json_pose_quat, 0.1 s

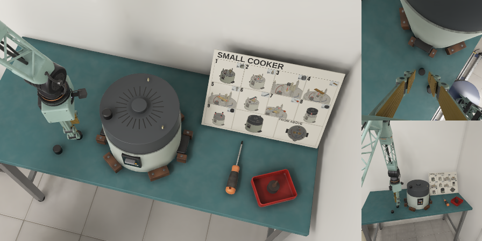R 680 -178 818, 1 0 -100, -93 -37 0, 46. Base. Camera 168 -679 2141, 43 10 -90, 24 -97 0
{"arm": {"position": [0.680, -0.178, 0.818], "rotation": [0.000, -0.826, 0.563, -0.004], "gripper": 0.046}, "base": [0.000, 0.000, 0.000]}

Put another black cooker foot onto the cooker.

{"arm": {"position": [0.680, -0.178, 0.817], "rotation": [0.001, -0.826, 0.564, -0.004]}}
